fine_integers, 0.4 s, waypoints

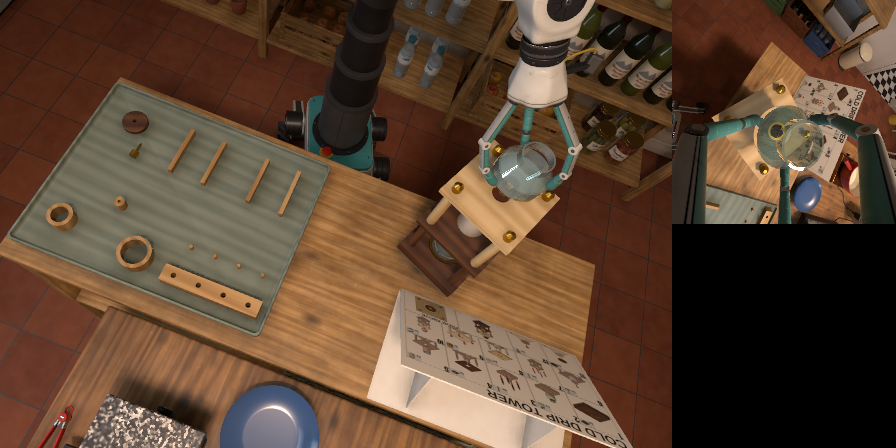R 568 170 387, 34 28 -90, 91 -32 25, 85, tips 0 -47 199, 42 26 200, -43 26 199. Base. Camera 954 -242 1037, -39 14 -91, 2 99 15
56838,16971,38669,-24412,-18148,-7003,8525,0,-4708,19939,4179,2597,19974,-4337,2644,19942,0,0,0

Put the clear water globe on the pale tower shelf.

56809,17076,36597,-24408,-18152,-7000,7026,0,-2992,19742,3038,1778,19856,-2799,1312,19730,-2,-9,0
